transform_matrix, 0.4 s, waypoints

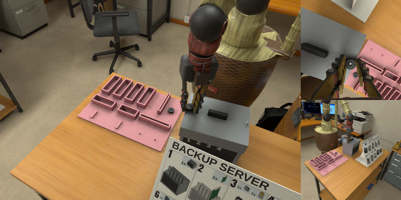R 533 61 210, 0 0 -100, 72 -69 0, 24. Camera 991 269 737, -54 -43 -72, -64 77 2
matrix: 0.694 0.720 0.003 0.533 0.720 -0.694 0.000 0.061 0.002 0.003 -1.000 0.210; gripper: 0.024

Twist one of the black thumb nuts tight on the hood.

matrix: 0.995 -0.104 0.007 0.532 -0.104 -0.995 0.002 0.062 0.006 -0.003 -1.000 0.210; gripper: 0.017
